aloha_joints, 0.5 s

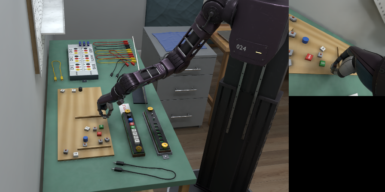R joints -10 25 18 92 -6 -71 64, 335 -477 59, 0 0 -100, 29 -96 0, 4, tips 12 26 104, 14 49 106, 6 36 57, -8 34 51, -17 33 46. Torso joints 781. Base. Camera 1223 225 896, -73 -42 -54, -54 84 7
[-0.180, 0.445, 0.317, 1.601, -0.099, -1.231, 1.110, 0.05, 0.012, 0.026, 0.104, 0.014, 0.049, 0.106, 0.006, 0.036, 0.057, -0.008, 0.034, 0.051, -0.017, 0.033, 0.046, 0.781, 0.000, 0.000, 0.000]

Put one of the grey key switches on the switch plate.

[-0.359, 0.332, 0.130, 2.017, -0.207, -1.354, 1.080, 0.00, 0.013, 0.038, 0.101, 0.015, 0.037, 0.102, 0.006, 0.037, 0.053, -0.008, 0.034, 0.049, -0.018, 0.034, 0.044, 0.780, 0.000, 0.000, 0.000]
